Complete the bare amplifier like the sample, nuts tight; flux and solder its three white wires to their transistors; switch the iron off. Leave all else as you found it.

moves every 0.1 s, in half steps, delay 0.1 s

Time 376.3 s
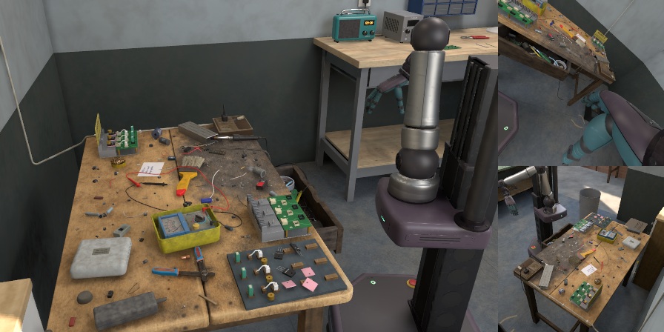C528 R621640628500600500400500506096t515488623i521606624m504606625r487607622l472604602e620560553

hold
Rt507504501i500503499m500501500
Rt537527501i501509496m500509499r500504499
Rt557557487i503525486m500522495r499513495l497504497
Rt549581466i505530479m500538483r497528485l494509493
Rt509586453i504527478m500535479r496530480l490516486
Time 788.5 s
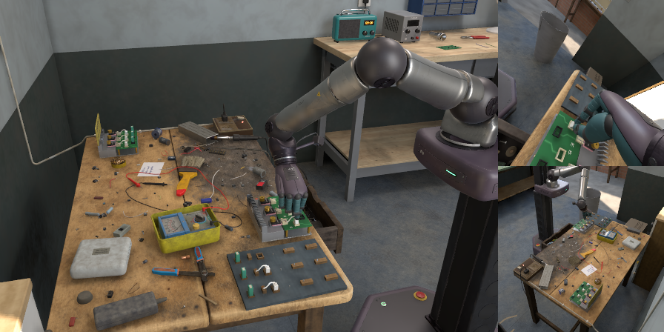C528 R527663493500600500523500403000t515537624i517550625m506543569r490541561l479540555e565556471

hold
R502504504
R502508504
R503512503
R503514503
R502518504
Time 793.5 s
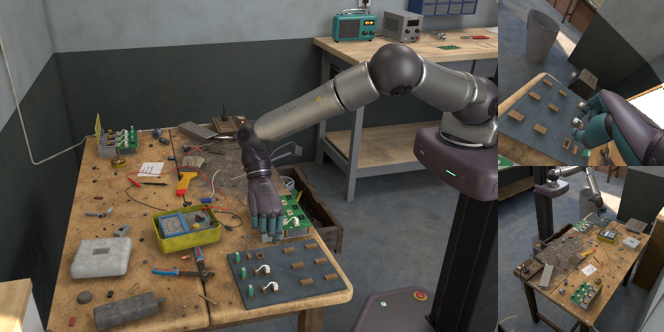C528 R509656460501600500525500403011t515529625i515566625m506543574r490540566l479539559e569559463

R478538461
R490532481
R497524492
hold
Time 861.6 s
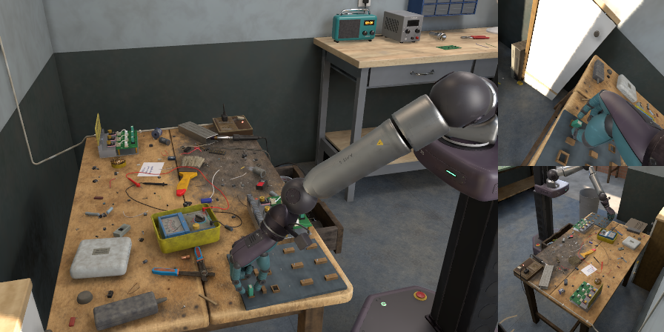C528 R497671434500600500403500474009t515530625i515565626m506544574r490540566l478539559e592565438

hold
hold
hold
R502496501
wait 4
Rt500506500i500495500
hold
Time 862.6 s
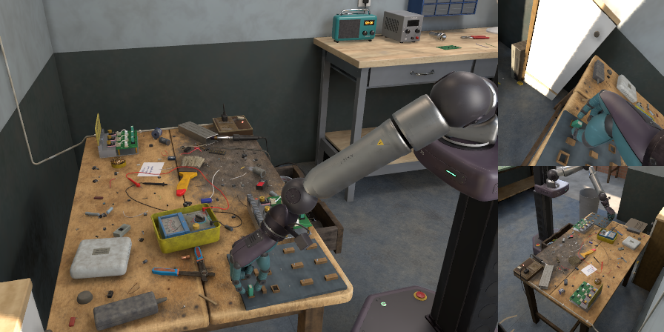C528 R497671434500600500403500474009t515530625i515565626m506544574r490540566l478539559e592565438

Rt500506500i501495500
Rt500505500i501495500
Rt500505500i501495500
Rt500502499i500499499
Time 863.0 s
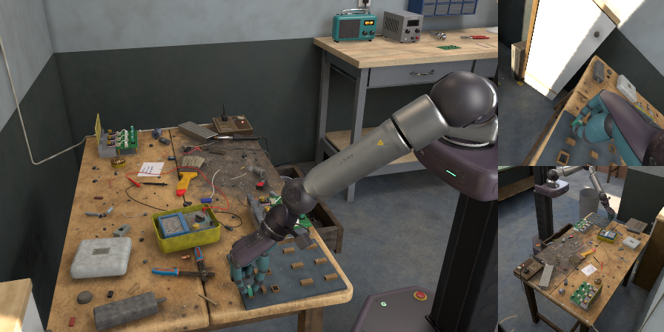C528 R497671434500600500403500474000t515537625i516559626m506544574r490540566l478539559e592565438

Rt500506498i500495498m500500499r500500499
Rt500510496i501490496m500500497r500500497l501500497
Rt501510496
Ri502490497m500500497r500500497
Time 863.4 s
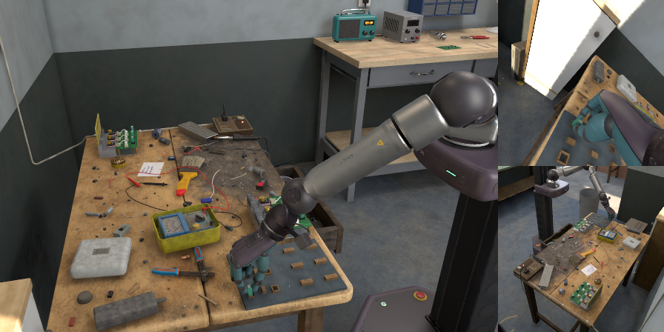C528 R497671434500600500403500474000t515538624i516558625m506544573r490540565l478539559e592565438

Rt501510497m500500497r500500497l501501498
Rm500500497l501501498
Rm500500497r500500497l500500498
Rm500500497l500500498
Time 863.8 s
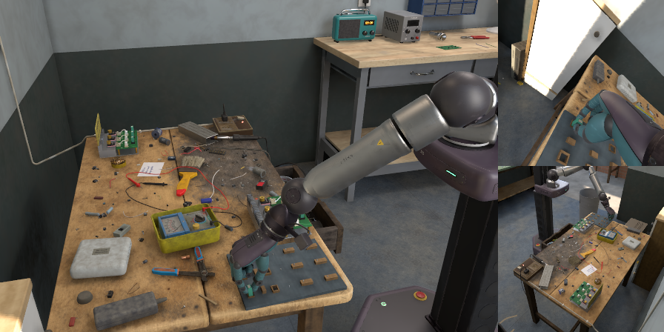C528 R497671434500600500403500474000t515538624i516557626m506544569r490540561l479540555e592565438

Rm500500497r500501497l500500498
R502496501
R502494501m500500497r500501498l500501498
R502482501
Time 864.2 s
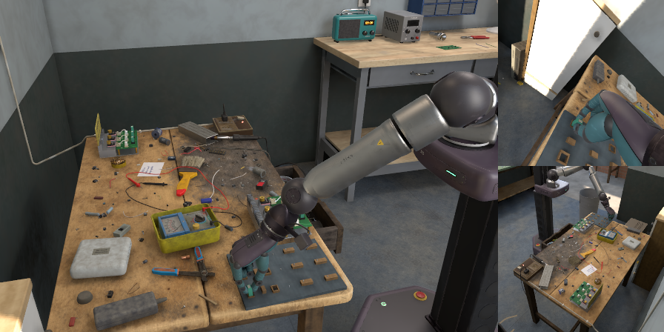C528 R497671434500600500403500474000t515538624i517557626m506544566r490541558l479540553e592565438

R500466503
R503448508m500501498r500501499l500501499
R507432519
R512420539499502502500
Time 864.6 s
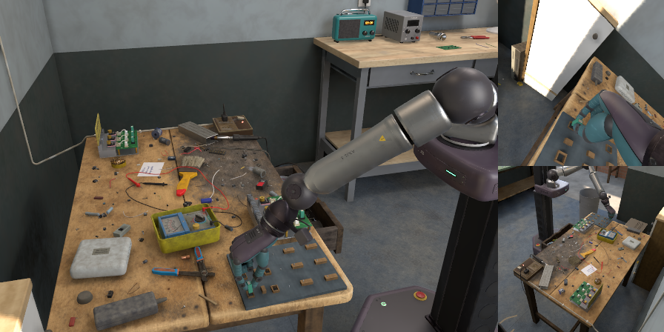C528 R497667434500600500403500474000t515538624i517557626m506544563r490541557l478541551e593562438

R519418564t502510497r499501499
R530426588e518428528
R537440611499502502500e512432532
R543454629499504502500e508440533
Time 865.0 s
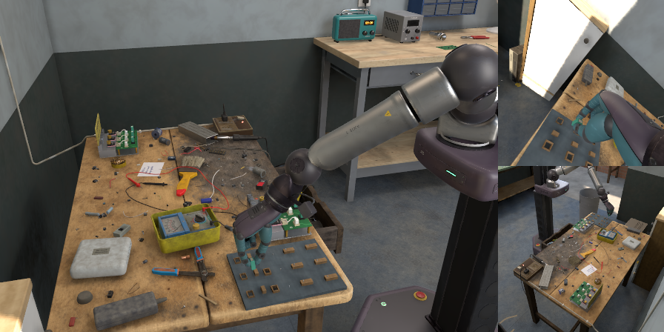C528 R499654443499600500403499475000t516538624i517557626m506545562r490542556l478542551e597549442

R547464640e500448534
R547472645499504502500e494460532
R547478648500504503500e488470529
R549486647500504503500e481482528
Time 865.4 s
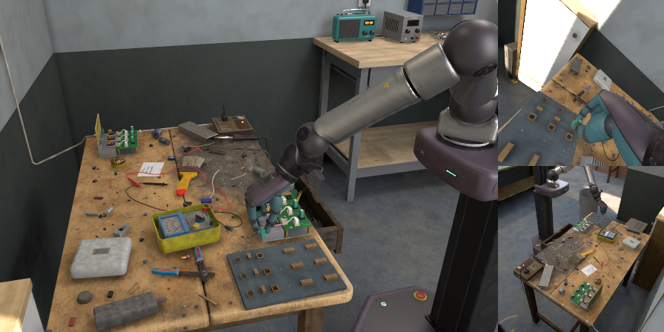C528 R505649461499600499403498477000t516538624i517557626m506545562r490543556l478542551e597543446

R549492647500504503500e471490528
R547500648499504502500e460502529
R547506648499504502500e449510532
R549514647499504502500e436518538
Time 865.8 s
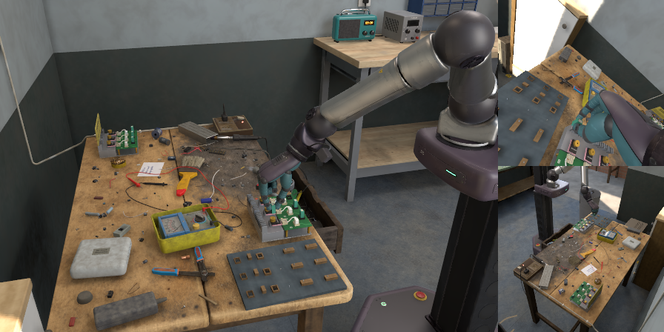C528 R513647487497600499402497479000t516538624i517557626m506545562r490543556l478542551e591542452

R549520647500504503500e428526544
R548526644500504503500e419532552
R545530641502504501500e415540559
R541536627500504500500e416546562
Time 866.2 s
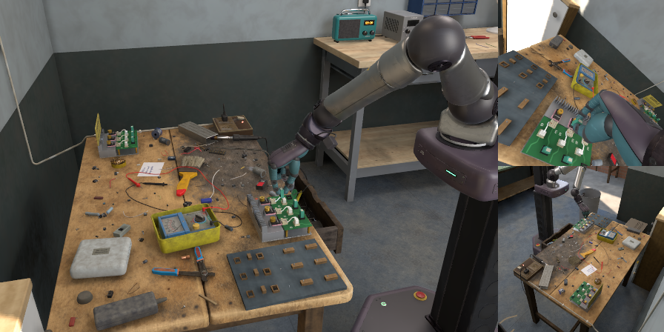C528 R519650506496600499402496481000t516538624i517557626m506545562r490543556l478542551e583544457

R534542608500504500500
R528544581
R519544555
R512536532
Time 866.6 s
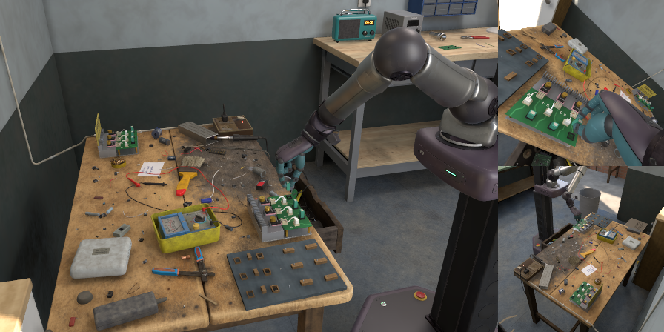C528 R525656524496600499402496483000t516538624i517557626m506545562r490543556l478542551e571551466

R505528515499500502500
R505518507
hold
R502504501
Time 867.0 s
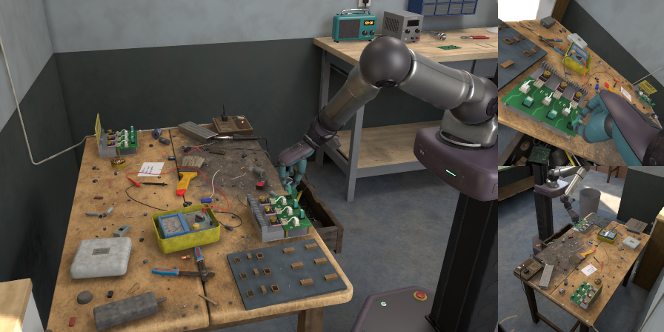C528 R526661528496600499402495483000t516538624i517557626m506545562r490543556l478542551e566556470

hold
hold
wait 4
R503504500499500504500
R504508501499500507500
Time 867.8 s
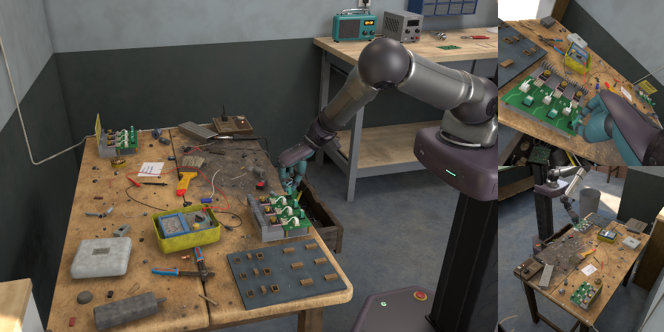C528 R526662528495600499402495483000t516538624i517557626m506545562r490543556l478542551e566557470

R504512501
R503512503
R502510501
R502510501
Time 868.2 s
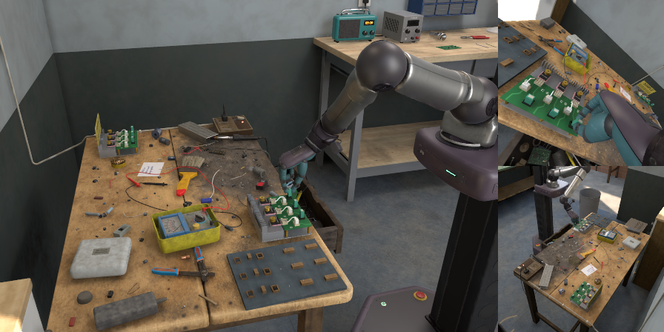C528 R526663528493600498402492483000t516538624i517557626m506545562r490543556l478542551e565558470

R502508501
R502508501
hold
hold
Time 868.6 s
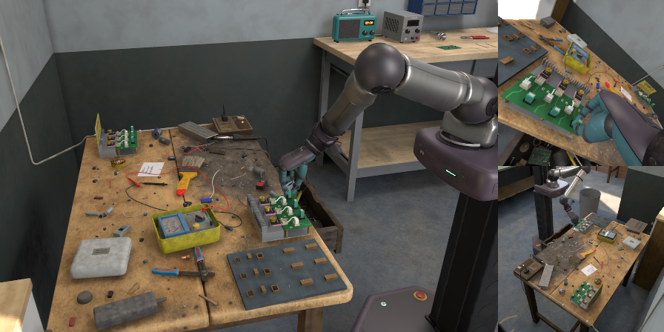C528 R526665528492600498402492483000t516538624i517557626m506545562r490543556l478542551e564560470

hold
Rt502507498i501492498
Rt500502499i500497499
Rt500499500i500501500
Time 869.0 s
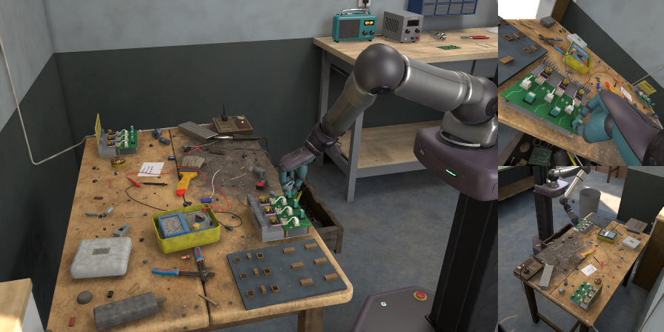C528 R526665528492600498402492483000t516538624i517558626m506545562r490543556l478542551e564560470

Rt500497500i500503500
Rt500495500i500505500
Rt500494500i499506500m500499505r500500503l501498504
Ri499503500m500499504r500499503l500499503
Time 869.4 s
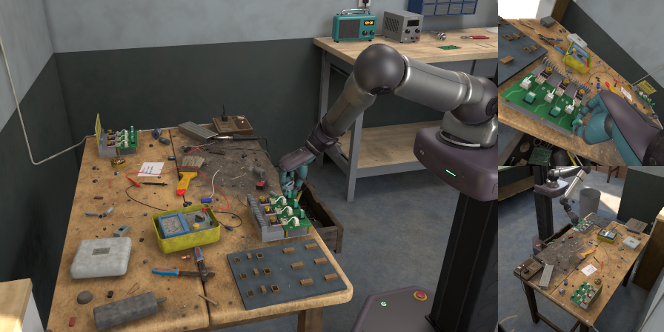C528 R526665528492600498402492483003t516535625i516560626m506545562r490543556l478542551e564560470

Ri499500500m500499508r500498507l501498506
Rm500500505r500499504l500499503
Rm500500503l500500503
R502498501m500500502r500500502l500500502
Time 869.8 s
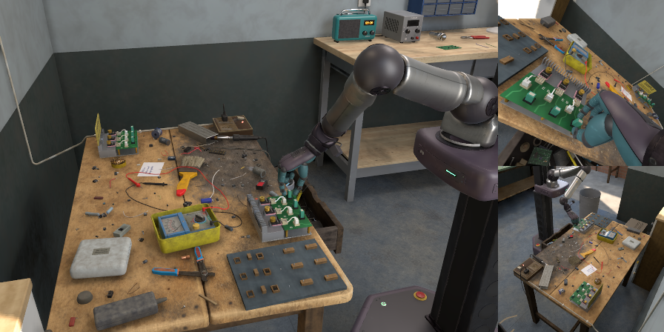C528 R526665528492600498402492483008t516530625i515563626m507544570r490541562l478540556e564560471

R502492501m500500502e502500494
R502486501m500500502r500500502
R500478500500496497500m500500502r500500502l501500501
R498474499501494493500
R496476499502490488500m500500502
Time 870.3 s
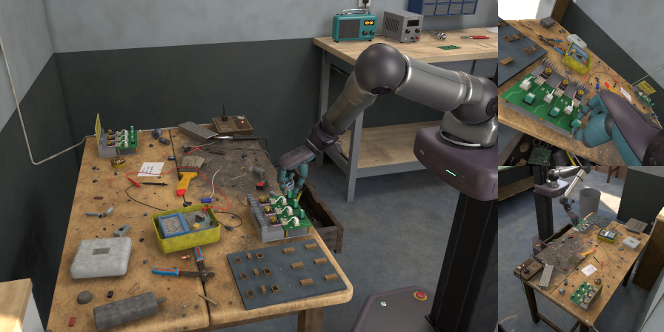C528 R526663528493600498402493483008t516530625i515563626m507543573r490541565l478539559e565558470

R494484500503490487500
R494490500503492490500
R499496502
hold
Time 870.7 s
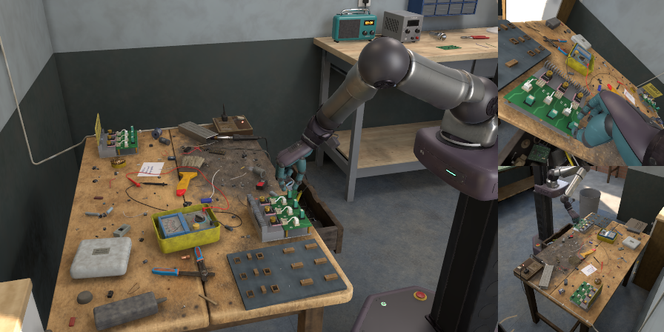C528 R526661528499600499402499478008t516530625i515563626m507543575r490541565l479540559e566556470

hold
hold
Rt500505500i501494500
hold
R502500501t500505500i501493500
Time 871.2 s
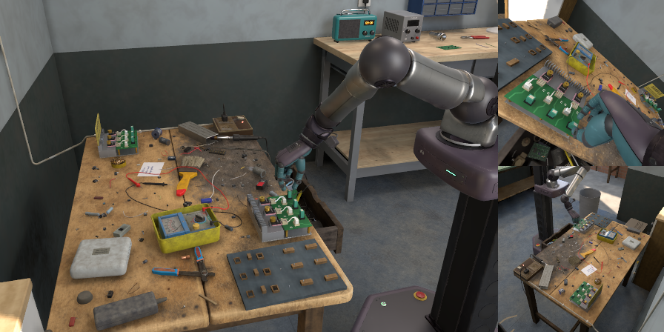C528 R526661528500600500403500477006t516531625i516561626m507543575r490541565l479540559e566556470

Rt499505500i500494500
Rt499505500i500494500
Rt500505500
Rt500505500
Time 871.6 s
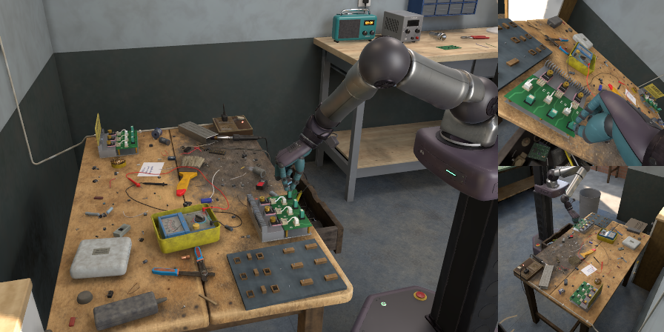C528 R526661528500600500403500477000t515538625i516553626m507543575r490541565l479540559e566556470

Rt500505498i501494498m500500499
Rt501509497i502489497m500500497r500500498l500500498
Rt501504498i501494498r500500497
Rm500500497l501500497
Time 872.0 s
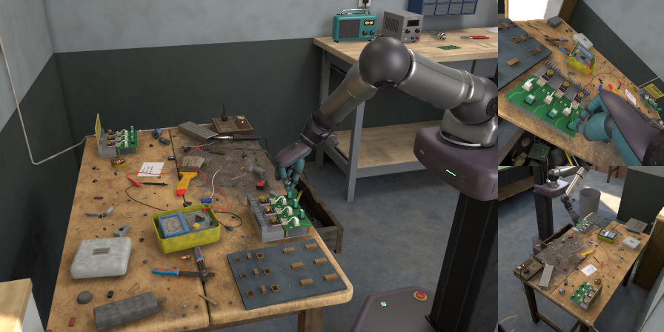C528 R526661528500600500403500477000t515540625i517551625m507544573r490541564l478540558e566556470

Rt500503499i500499500m500500497r500500498l501500498
Rm500500499r500500501l501500500
Rm500500501l500500502
Rt501507498i501497499r500500501l500500501
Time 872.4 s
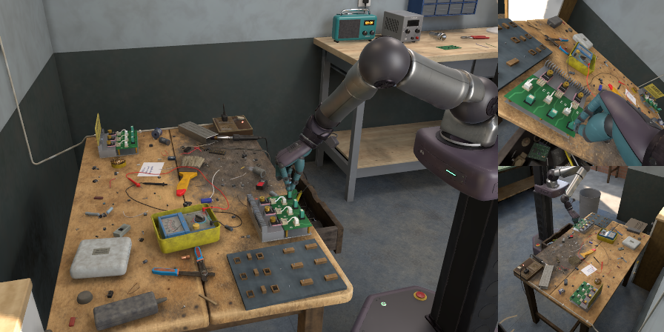C528 R526661528500600500403500477000t515539625i517550625m507544570r490541562l479540556e566556470

R502500501m500500499r500500499l500500499
R502504501r500500498
R502508501t500504499i500499500m500500499r500500499
R502510501m500500501r500500501l500500501
R502510501t501507498i501496498
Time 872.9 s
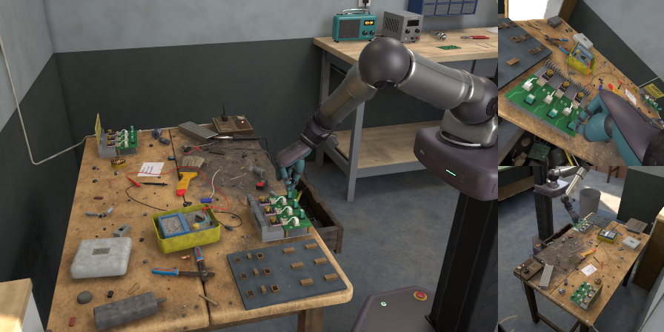C528 R526662528500600500403500477000t515539625i517551625m507544570r490540562l479540556e566556470

R504512501t501512496i501490496m500500499r500501499l501500499
R504514501t501514495i501488495m500500497r500500497l501501498
R504518501r500500497l501501498
R504518501t502513496m500500497r500500497l500501498
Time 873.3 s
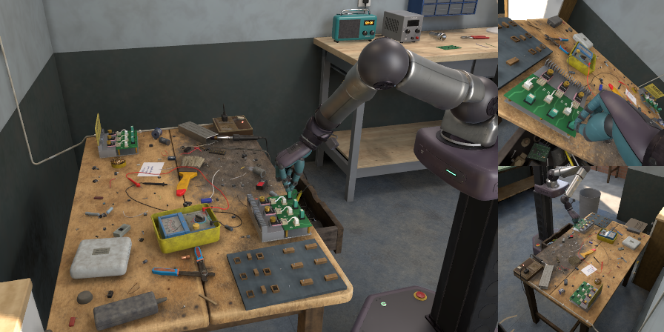C528 R526662528499600500403499477000t514541624i517551625m507544568r490541561l479540555e565557470

Rm500500497l500500498
Rm500500497r500501497l500500498
Rm500500497l500501498
Rm500501498r500501498l500501498
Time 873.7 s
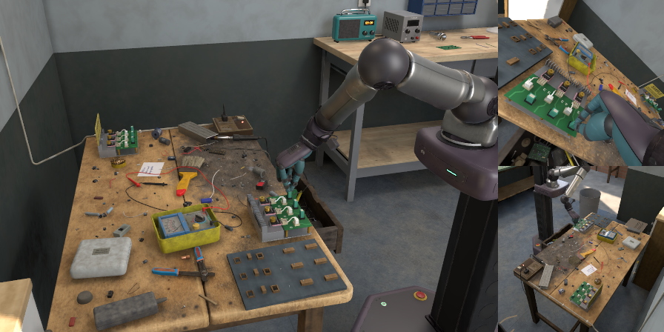C528 R526662528499600500403499477000t514541624i517550625m507544565r490541558l478541553e565557470

hold
hold
R503504503m500501499r499501499
R502494501
R500492503
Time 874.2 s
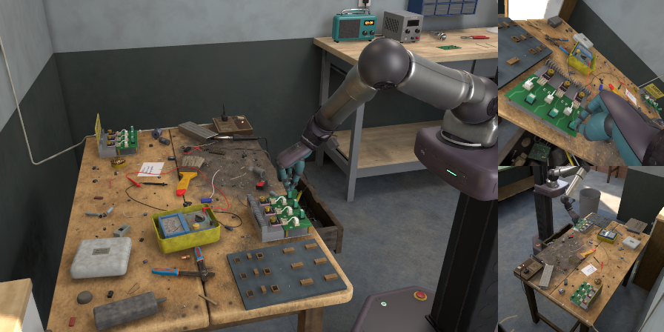C528 R526662528499600500403499477000t514541624i517551625m507545563r490542556l478542551e565556470

hold
hold
hold
hold
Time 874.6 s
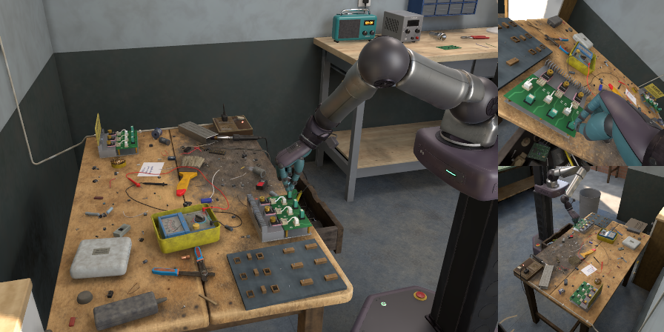C528 R526661528500600500403500477000t514541624i517551625m507545562r489543556l478542551e566556470

hold
R503490500e504500495
R503480500
R503462500
R502448501t502509497i502491497m500500499r500501499l500501499
R502436501t502504499i501496499m500499501r500500501l501500500
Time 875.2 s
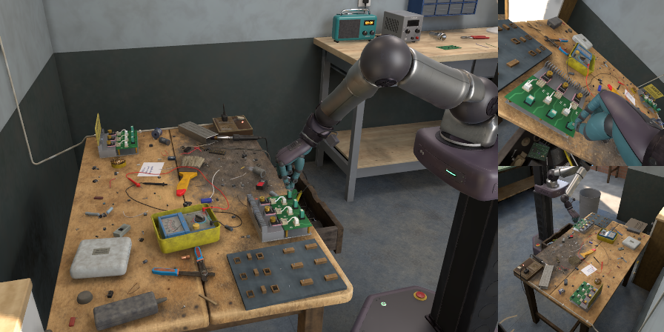C528 R526659528500600500403500477000t514541624i517551625m507545562r489543556l478542551e567554469

R502434501m500499503r500499502l501499502e531456495
R502444501t501504498m500499504r500499503l501498503
R502456501t501504498i501496499m500499504r500499503
Rl500499502
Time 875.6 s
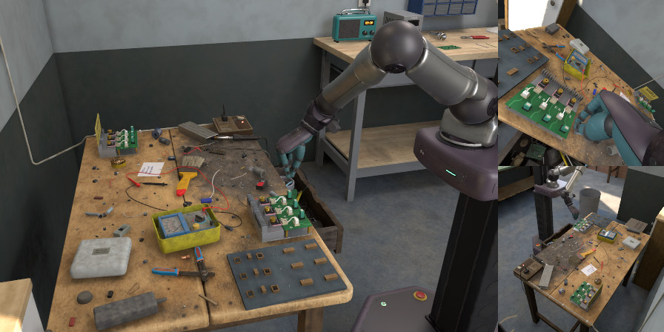C528 R526649528500600500403500477000t514540625i517551626m507544565r490542558l478541553e571547469

R502486501
Rm500500501r500500501
hold
hold
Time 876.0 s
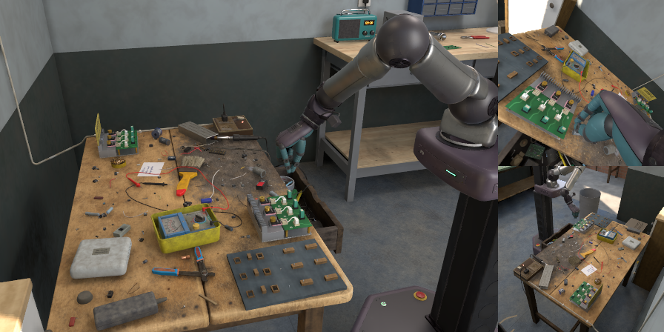C528 R526646528500600500403500477000t514540624i518551626m507544568r490541560l478540555e573545468

Ri500497499
Rt500498500i499506501m500499504r500500501
Rt500483503i499521504m499501523r500495510l502497504
Rt499464502i500541502m498520546r499505540l503497526
Rt501458499i504549497m497552549r497543559l499518548
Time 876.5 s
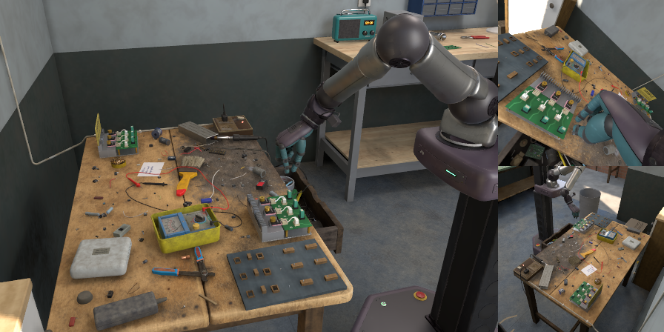C528 R526646528500600500403500477020t514523627i517571629m505545594r490536576l481535563e573545468

Rt501466497m499559531r496563546l492555545
Rr499554519l491560522
Rt500490497i501509497m500518500r501523501l496541500
Rt500496499r501511498l499519493
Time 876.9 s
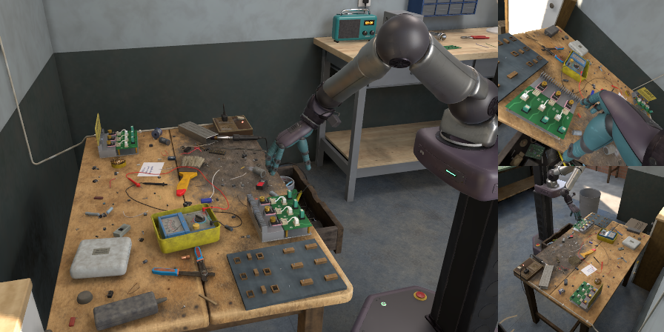C528 R526646528500600500403500477096t515490624i521600626m504602626r487598623l472591608e573545468

Rm500503500r500508499l500510495
Ri500504499
hold
B501497500
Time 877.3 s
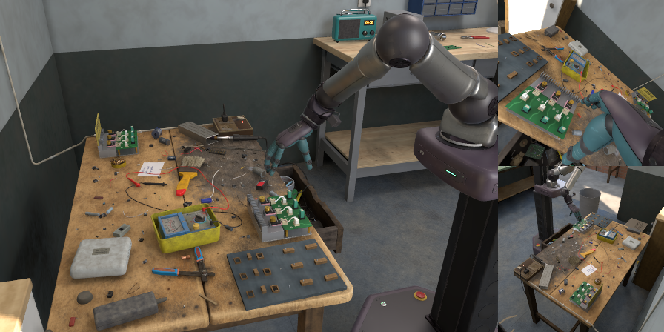C528 R526646528500600500403500477096t515487623i521604625m504607625r488607622l472604602e573545468

B503491500
B507481500
B511470500
B514461500
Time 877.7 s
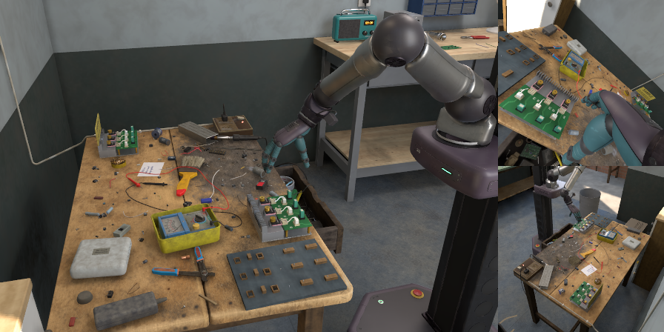C528 R523646532499600500403500477096t515487623i521606624m504607625r488607622l472605602e571545471

B517453500
B519446500
B522440500
B523436499
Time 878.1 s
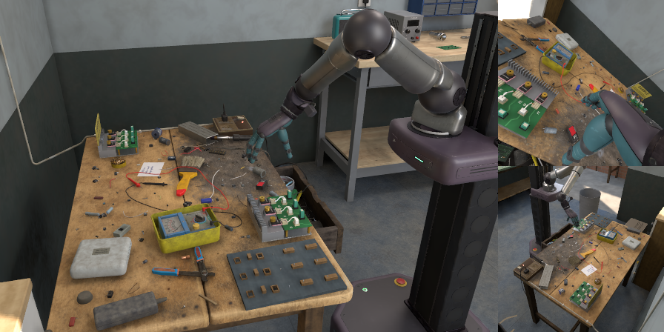C528 R509646552500600500403500477096t515487623i521606624m504607625r488607622l472605602e556545493

B524433499
B524432500
B525432500
B524433500
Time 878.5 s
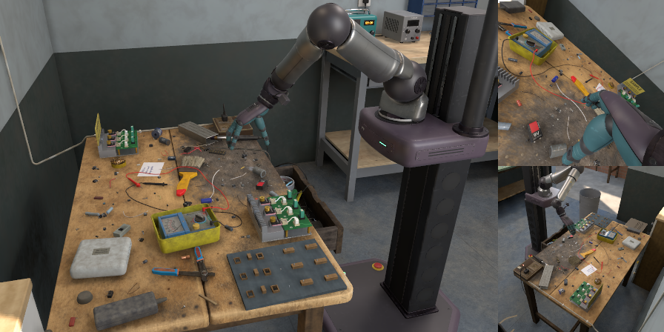C528 R494646574500600500403500478096t515487623i521606624m504607625r488607622l472605602e544545511

B523436500
B521440500
B519446499
B517454499
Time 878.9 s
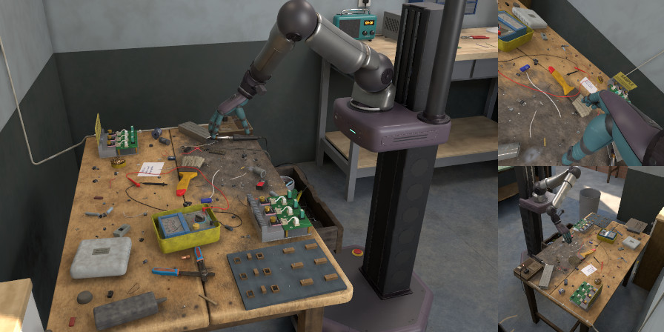C528 R477646599500600500403500478096t515487623i521606624m504607625r488607622l472605602e525545539

B514462500
B511471500
B507480500
B504490500
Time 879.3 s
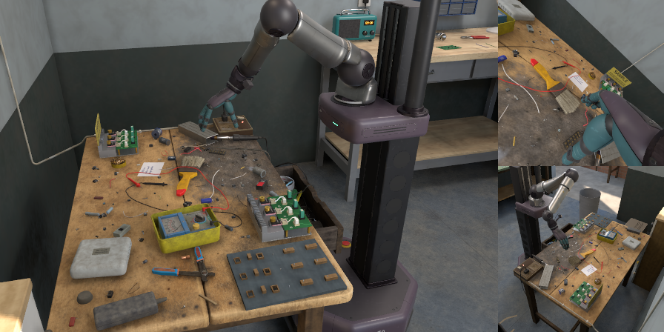C528 R470646610500600500403500478096t515487623i521606624m504607625r488607622l472605602e518545549

hold
hold
hold
hold
